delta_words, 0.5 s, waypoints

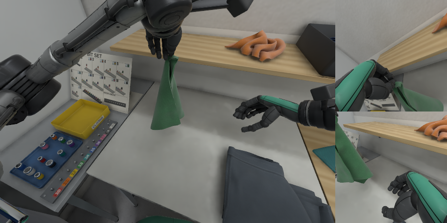R 226 321 270, -58 82 2, -3 -4 100, 40, tips 15 19 124, 21 74 126, 4 74 125, -12 75 122, -27 77 109. L 4 155 361, -1 94 34, 3 34 -94, 0, tips 19 -55 118, 21 -62 128, 5 -43 120, -13 -47 121, -27 -49 109. Base. Head 8 42. Camera 1363, -1 72 70, 100 1 0

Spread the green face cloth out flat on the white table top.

R up 7 away 1 open 1t500500500i500500500m500500500r500500500l500499500 L up 7 tipaway 0t501480487i498529487m500500500r500500500l500500500 E499500
